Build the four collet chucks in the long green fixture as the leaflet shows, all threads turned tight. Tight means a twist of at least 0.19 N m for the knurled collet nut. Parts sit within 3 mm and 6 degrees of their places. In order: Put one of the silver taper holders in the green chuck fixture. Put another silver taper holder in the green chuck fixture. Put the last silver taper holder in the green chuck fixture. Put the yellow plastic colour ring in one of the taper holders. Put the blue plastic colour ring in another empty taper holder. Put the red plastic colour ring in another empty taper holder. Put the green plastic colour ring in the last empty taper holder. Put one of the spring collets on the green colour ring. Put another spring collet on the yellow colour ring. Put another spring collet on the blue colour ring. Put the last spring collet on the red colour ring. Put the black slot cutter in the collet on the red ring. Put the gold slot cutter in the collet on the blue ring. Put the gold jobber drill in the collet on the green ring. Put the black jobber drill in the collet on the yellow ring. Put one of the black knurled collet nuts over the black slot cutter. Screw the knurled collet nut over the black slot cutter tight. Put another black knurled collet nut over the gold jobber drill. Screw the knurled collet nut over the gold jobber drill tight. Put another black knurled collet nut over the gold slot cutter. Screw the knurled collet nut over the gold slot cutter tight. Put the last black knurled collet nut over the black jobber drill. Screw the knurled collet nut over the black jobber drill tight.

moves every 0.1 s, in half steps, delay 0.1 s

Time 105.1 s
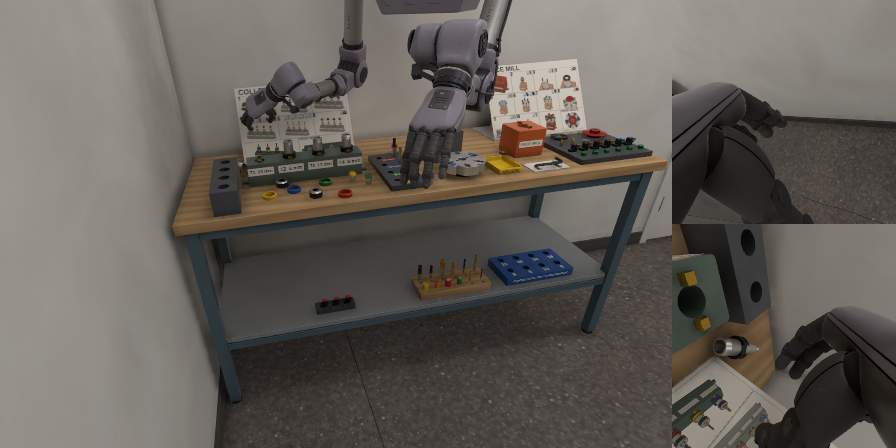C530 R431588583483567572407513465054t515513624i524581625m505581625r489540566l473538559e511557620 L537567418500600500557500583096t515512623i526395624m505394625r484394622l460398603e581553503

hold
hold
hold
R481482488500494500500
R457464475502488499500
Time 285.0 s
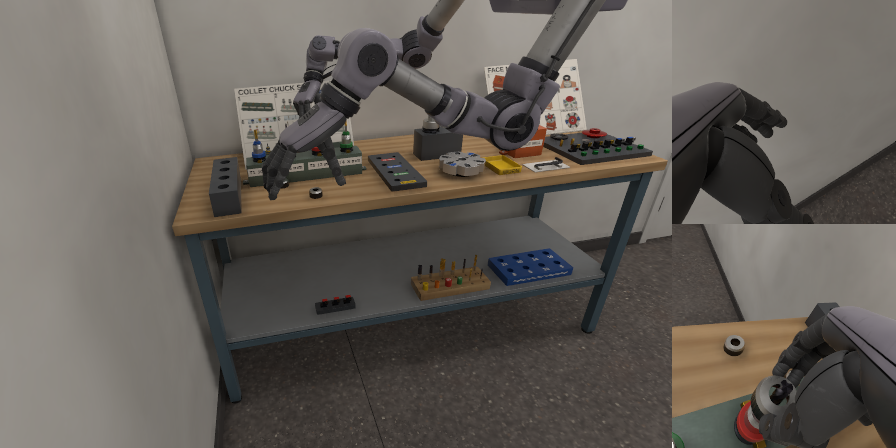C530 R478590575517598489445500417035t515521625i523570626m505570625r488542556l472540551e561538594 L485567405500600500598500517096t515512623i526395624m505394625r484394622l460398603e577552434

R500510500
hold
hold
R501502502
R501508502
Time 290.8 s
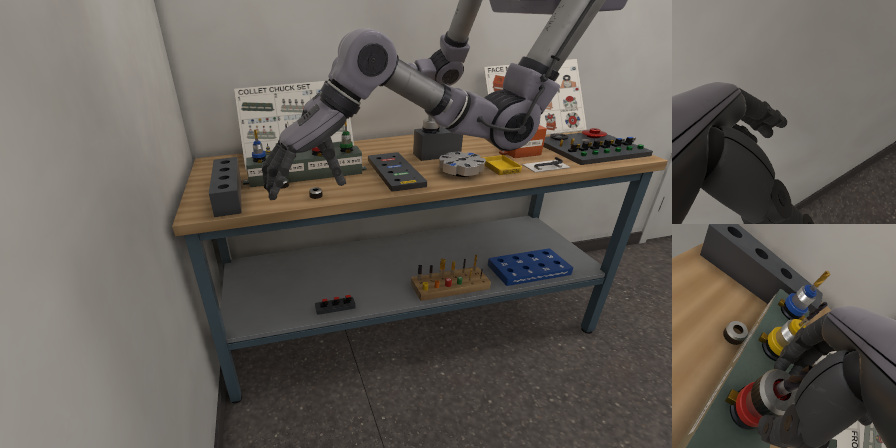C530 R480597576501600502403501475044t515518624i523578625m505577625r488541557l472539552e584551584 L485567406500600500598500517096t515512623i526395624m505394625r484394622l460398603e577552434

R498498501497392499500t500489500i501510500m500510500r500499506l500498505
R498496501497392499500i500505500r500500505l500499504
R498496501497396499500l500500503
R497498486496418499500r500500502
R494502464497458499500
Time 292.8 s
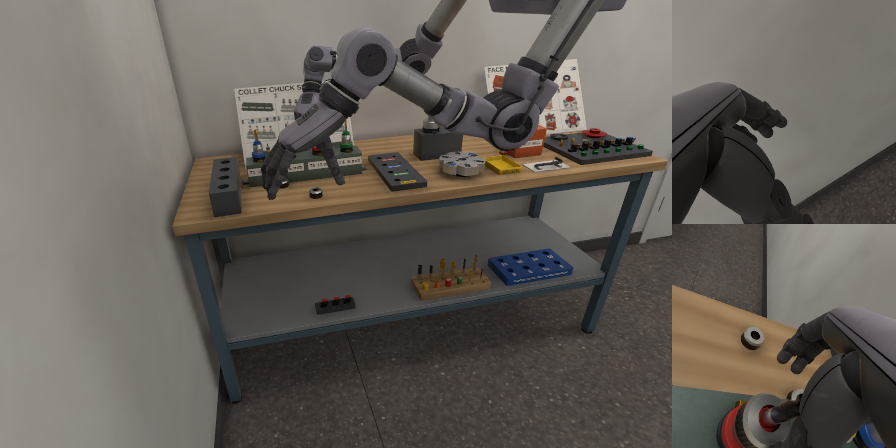C530 R478597569500600502477502403073t501500622i524589625m505588625r489540566l473538559e560543585 L484567406500600500599500517096t515512623i526395624m505394625r484394622l460398603e577552434

R513502459t512502502
R486502460t509507502
R463500473t505509501
R461500486t499512501
R472498493t492513501
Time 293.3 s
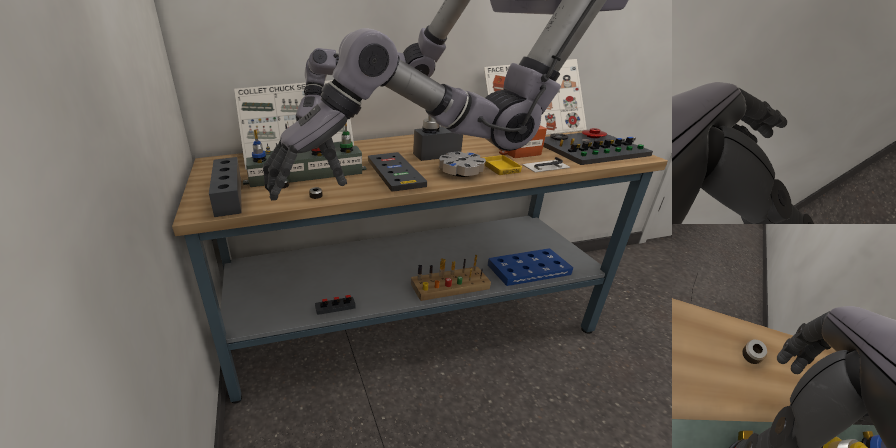C530 R478598561502600501476502403074t528499624i524589625m505588625r489540566l473538559e560546580 L485567405500600500598500517096t515512623i526395624m505394625r484394622l460398603e577552434

Rt487511501
Rt484506500
Rt486499499
Rt490495499
Rt493492499
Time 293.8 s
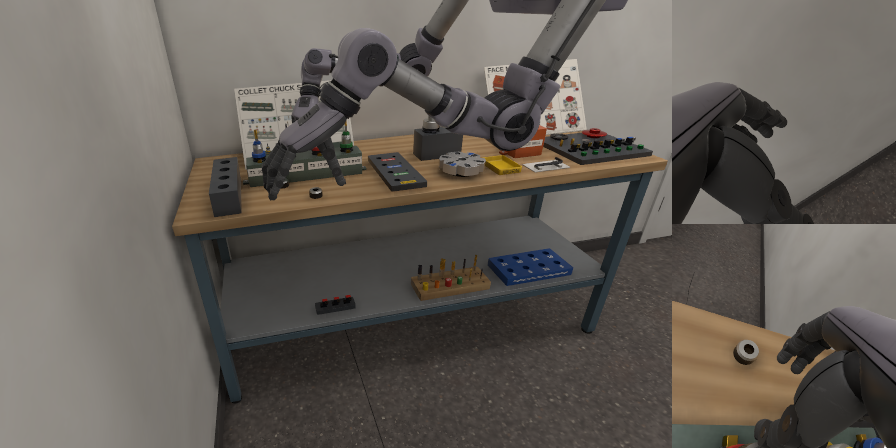C530 R476598560501600501476501403058t514515624i524589625m505588625r489540566l473538559e558546579 L485567405500600500598500517096t515512623i526395624m505394625r484394622l460398603e577552434

R493498509t495490500
R480498520t496488500
R472498534t497486500
R484500544t499484499
R508502542500500500500t502484499
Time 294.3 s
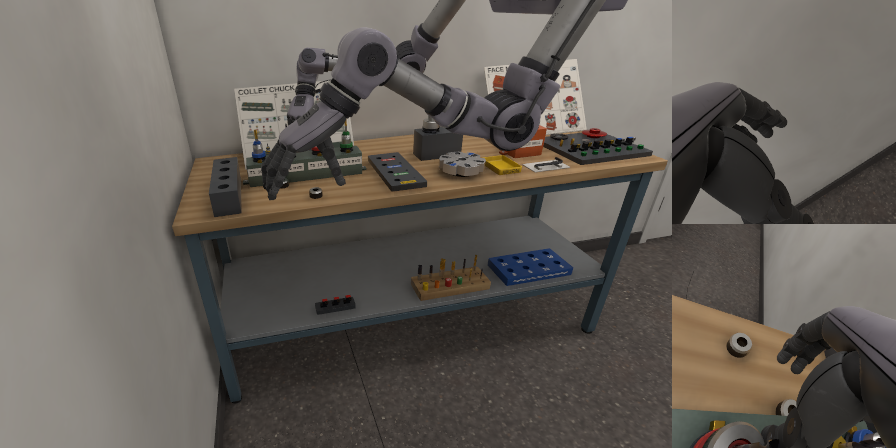C530 R471597565500600501477501403065t509509624i524589625m505588625r489540566l473538559e553543579 L484567405500600500598500517096t515512623i526395624m505394625r484394622l460398603e577552434

R532502529t504487499
R544502510t506493499
R545502490t506499500
R535502473t505503501
R513500466t503506501
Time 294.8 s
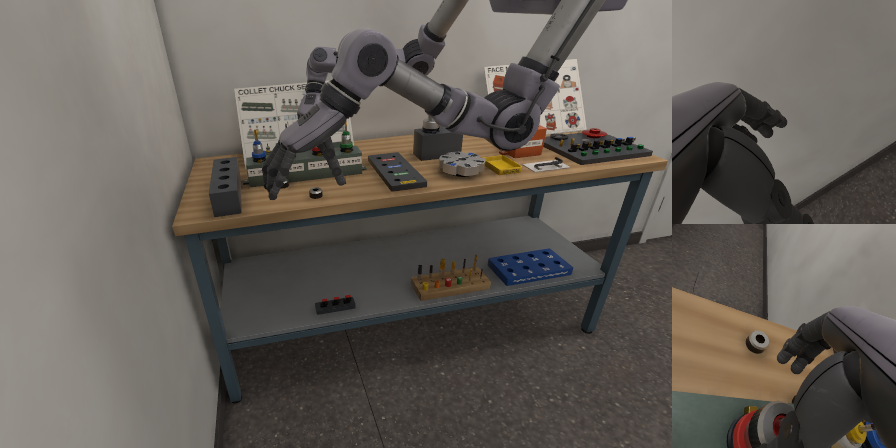C530 R481598567500600501477501403078t514495623i524589625m505588625r489540566l473538559e562544586 L485567406500600500599500517096t515512623i526395624m505394625r484394622l460398603e577552434

R490500467t502507501
R468500475t500508500
R454498489t497508500
R450496507t495508500
R453496528t486506500
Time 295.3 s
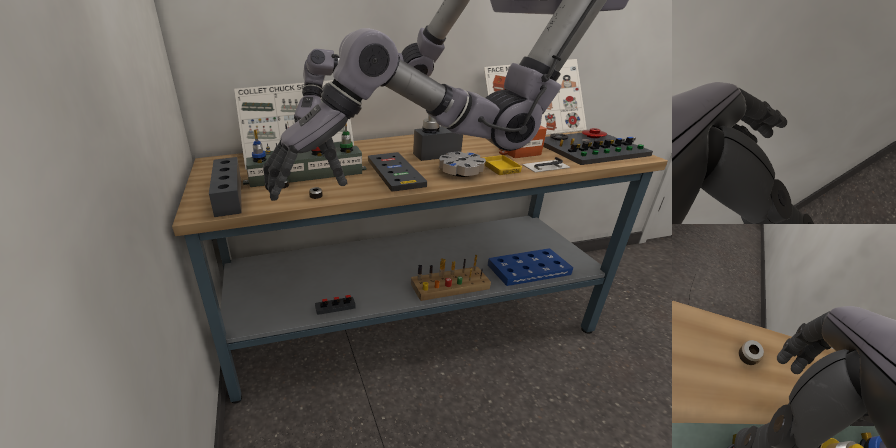C530 R477598561502600500475501403068t530505623i524589625m505588625r489540566l473538559e560546580 L485567405500600500598500517096t515512623i526395624m505394625r484394622l460398603e577552434

R469498543t481499501
R499500549t483489501
R532504537t491484500
R550504516t498484500
R552504492t502487499
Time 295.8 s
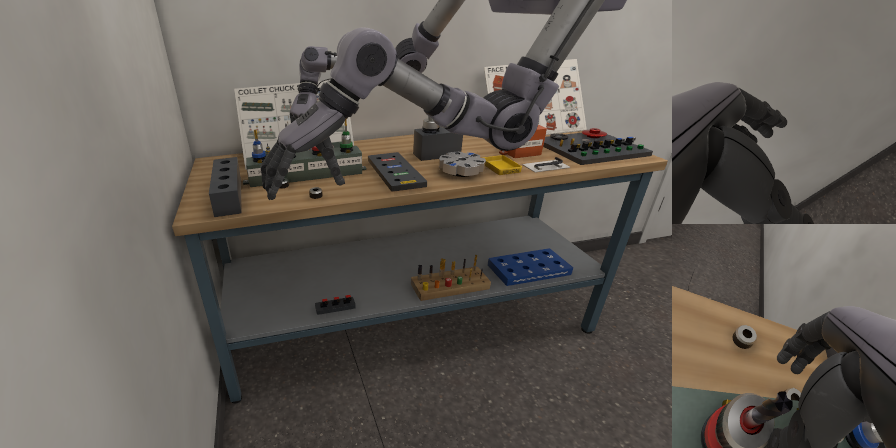C530 R475597569500600501477501403065t503509623i524589625m505588625r489540566l473538559e556543583 L484567406500600500598500517096t515512623i526395624m505394625r484394622l460398603e577552434

R544504474t507496500
R518504462t509502501
R492502460t511506502
R468500469t508509501
R452500483t503512501
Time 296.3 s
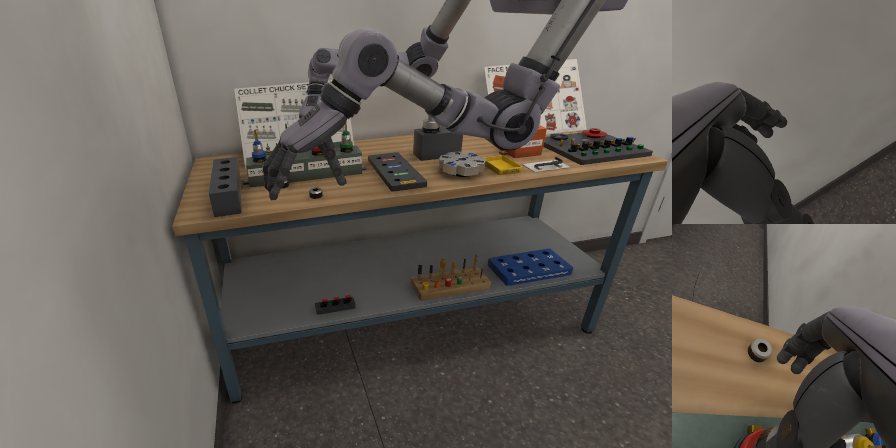C530 R481598563501600502476502403080t518493623i524589625m505588625r489540566l473538559e564546583 L485567406500600500599500517096t515512623i526395624m505394625r484394622l460398603e577552434

R446498498t498516501
R451496511t489519501
R465496521t482519501
R484494533t475519501
R510492552t471516501
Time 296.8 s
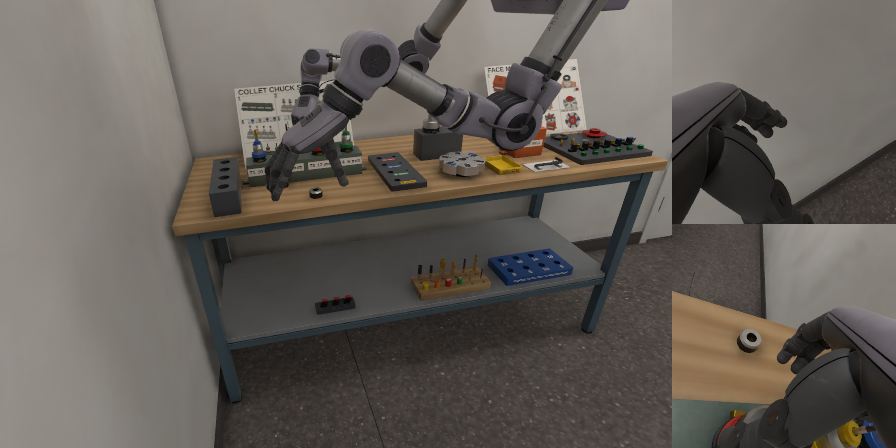C530 R476599568502600502474502403073t534500623i524589625m505588625r489540566l473538559e557543582 L486568405500600500598500517096t515512623i526395624m505394625r484394622l460398603e577552434

R526490554t473515500
R523496530t487511499
Rt501498501
Rt506492501
Rt507492501
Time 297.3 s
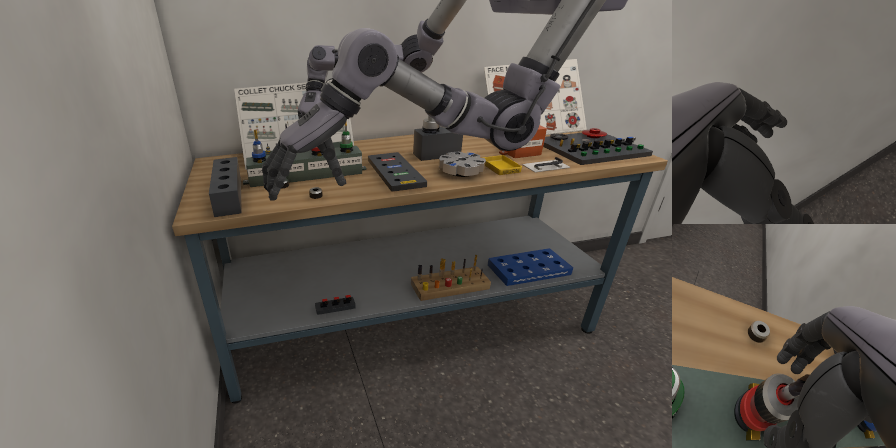C530 R479597575500600501477501403061t509512624i524589625m505588625r489540566l473538559e561541590 L485567405500600500598500517096t515512623i526395624m505394625r484394622l460398603e577552434

R501500502t504495500
hold
R501500502
R503500503
R503502501
